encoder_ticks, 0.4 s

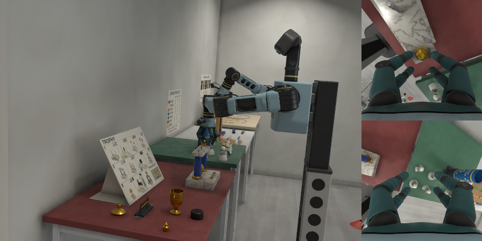R joints 49 76 -28 126 73 -99 107, 455 -346 364, 41 -11 -91, 33 -91 25, 48, tips 19 -32 131, 19 32 131, -19 33 131, -19 -33 131. L joints 78 -5 -86 68 -103 90 46, 451 -104 197, 0 0 -100, 89 -46 0, 33, tips 19 25 131, 19 -25 131, -19 -24 131, -19 24 131. Torso joints 731. Base. Camera 120 1843 587, 24 -96 -14, -97 -25 6
2605,2918,1724,3478,2883,926,3265,48,19,-32,131,19,32,131,-19,33,131,-19,-33,131,2936,1986,1067,2824,877,3069,2573,33,19,25,131,19,-25,131,-19,-24,131,-19,24,131,731,0,0,2048

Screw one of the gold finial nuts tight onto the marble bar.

2605,2917,1724,3478,2883,925,3265,49,19,-33,131,19,32,131,-19,33,131,-19,-33,131,2908,1961,1118,2755,828,3093,3182,34,19,25,131,19,-25,131,-19,-24,131,-19,24,131,731,0,0,2048
